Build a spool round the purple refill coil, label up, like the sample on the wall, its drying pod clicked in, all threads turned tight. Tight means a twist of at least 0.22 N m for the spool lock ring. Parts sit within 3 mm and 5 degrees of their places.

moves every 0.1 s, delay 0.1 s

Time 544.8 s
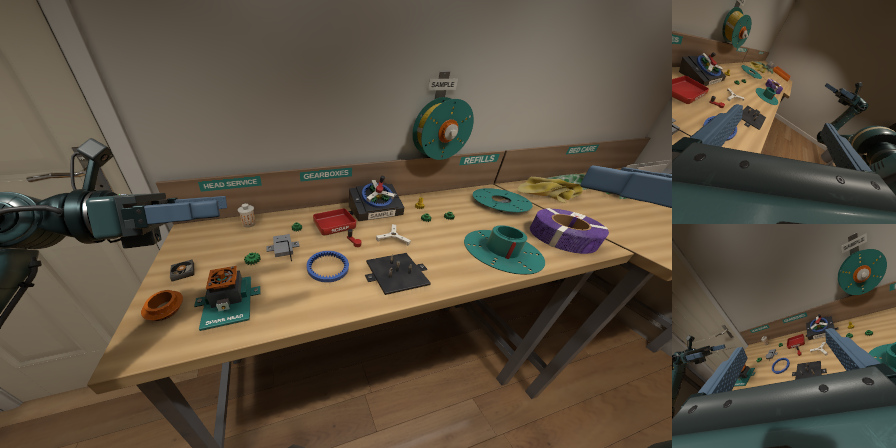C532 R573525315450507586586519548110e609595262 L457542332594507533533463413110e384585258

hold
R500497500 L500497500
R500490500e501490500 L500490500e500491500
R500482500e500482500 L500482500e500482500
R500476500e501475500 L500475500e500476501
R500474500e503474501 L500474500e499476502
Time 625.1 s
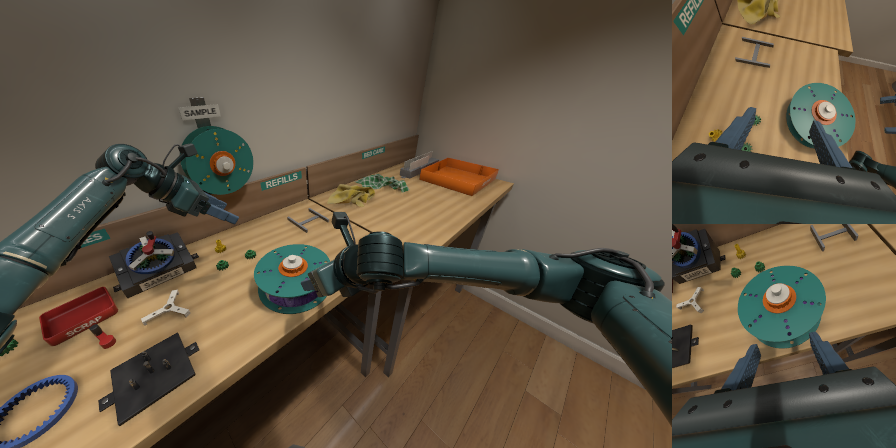C532 R491596348457571556579500562069e589562309 L434574383556570545563500422076e396560287

hold
hold
hold
hold
hold
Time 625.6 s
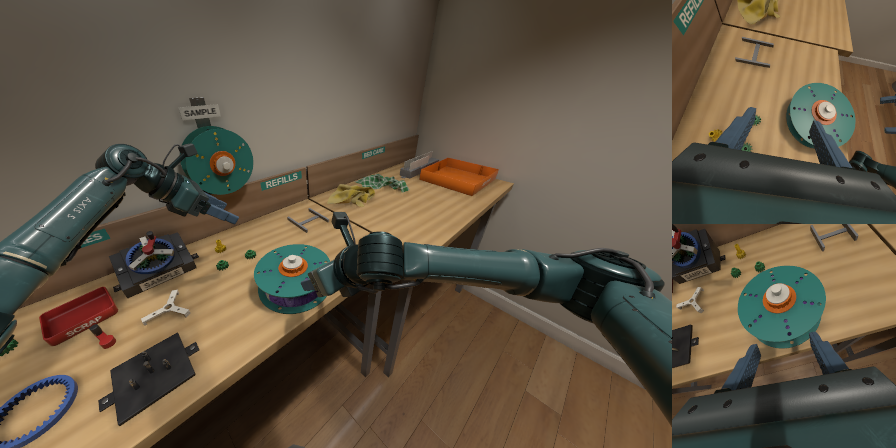C532 R491596348457571556579500562069e589562309 L434574383556570545563500422076e396560287

done
